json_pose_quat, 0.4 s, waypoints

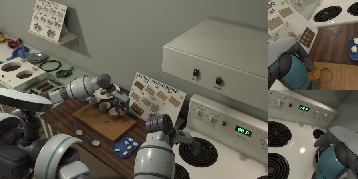R 341 -638 327, -1 0 -100, 63 -78 0, 119, tips 21 -14 152, 30 130 154, 6 130 155. L 725 -145 106, -12 -4 -99, -35 94 1, 14, tips 22 -34 153, 23 -82 155, 9 -54 86. Camera -456 -780 1248, 74 34 -58, 41 -91 -1
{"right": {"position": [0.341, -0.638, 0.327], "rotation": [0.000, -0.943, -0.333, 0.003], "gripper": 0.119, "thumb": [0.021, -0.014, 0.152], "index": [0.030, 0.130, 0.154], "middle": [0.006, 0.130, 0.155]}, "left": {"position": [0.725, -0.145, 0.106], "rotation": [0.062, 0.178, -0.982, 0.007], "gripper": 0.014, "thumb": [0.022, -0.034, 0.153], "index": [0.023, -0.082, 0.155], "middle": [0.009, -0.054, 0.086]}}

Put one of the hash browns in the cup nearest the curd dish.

{"right": {"position": [0.341, -0.639, 0.327], "rotation": [0.000, -0.943, -0.333, 0.004]}, "left": {"position": [0.740, -0.099, 0.111], "rotation": [0.054, 0.481, -0.875, 0.028], "gripper": 0.000, "thumb": [0.022, -0.037, 0.152], "index": [0.024, -0.080, 0.154]}}
